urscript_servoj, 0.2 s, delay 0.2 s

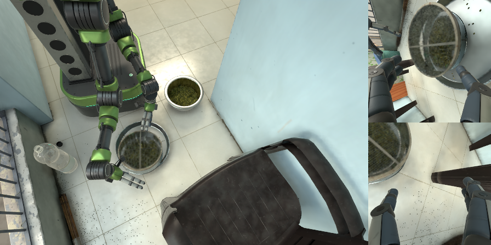R joints 102 15 84 6 -109 -62, 77 -706 197, 60 -28 -75, 51 -59 63, 126, tips 0 -75 146, 12 74 147, -12 74 147. L joints -72 27 52 11 -68 -43, 186 -420 149, -32 -76 -57, 22 52 -82, 110, tips 0 64 146, 12 -63 147, -12 -63 147. Torso joints 10. Camera 230 -930 1290, 13 39 -91, 97 -23 4
servoj([1.7875, 0.2536, 1.4603, 0.1013, -1.9020, -1.0875]) # right
rq_move(0) # right
set_thumb([0.000, -0.075, 0.146]) # right
set_index([0.012, 0.074, 0.147]) # right
set_middle([-0.012, 0.074, 0.147]) # right
servoj([-1.2626, 0.4698, 0.9162, 0.1877, -1.1847, -0.7575]) # left
rq_move(33) # left
set_thumb([0.000, 0.064, 0.146]) # left
set_index([0.012, -0.063, 0.147]) # left
set_middle([-0.012, -0.063, 0.147]) # left
set_torso([0.010])

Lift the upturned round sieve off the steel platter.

servoj([1.7737, 0.2156, 1.3748, 0.1120, -1.7934, -1.0696]) # right
servoj([-1.2964, 0.6123, 0.5490, 0.1988, -0.9391, -0.7455]) # left
rq_move(32) # left
